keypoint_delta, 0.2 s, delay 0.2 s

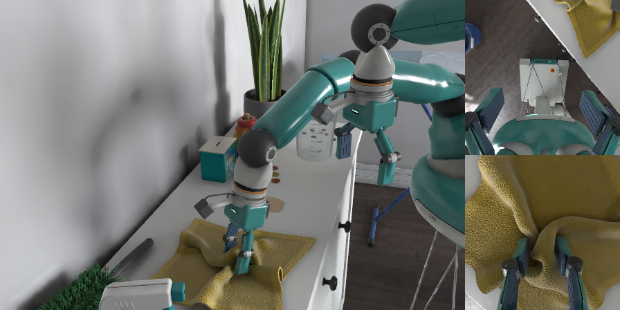R -14 592 766, -20 97 -13, -54 0 84, 35. L 207 378 722, 0 100 0, -43 0 90, 96. Camera 1438, -1 43 90, 100 3 0

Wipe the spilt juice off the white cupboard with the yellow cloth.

R500500500489500516510500483 L500500500
